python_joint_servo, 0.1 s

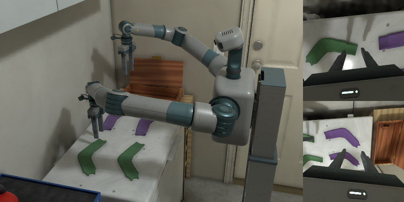R joints 111 39 -93 77 -76 103 -130, 678 -303 1134, 0 0 -100, -19 -98 0, 62. L joints 99 12 -110 67 105 -78 57, 725 62 911, -1 3 -100, 8 -100 -3, 62. Torso joints 669. Base. Camera 5 1402 1854, 27 -85 -45, -96 -29 -2
right.servo_j([1.940, 0.682, -1.626, 1.351, -1.330, 1.803, -2.262])
right.gripper.move(0.062)
left.servo_j([1.729, 0.202, -1.923, 1.166, 1.831, -1.367, 0.989])
left.gripper.move(0.062)
torso.move(0.669)
base.move(0.000, 0.000, 0.000)

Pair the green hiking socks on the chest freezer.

right.servo_j([1.941, 0.683, -1.627, 1.354, -1.332, 1.802, -2.261])
left.servo_j([1.726, 0.203, -1.926, 1.172, 1.822, -1.359, 0.996])
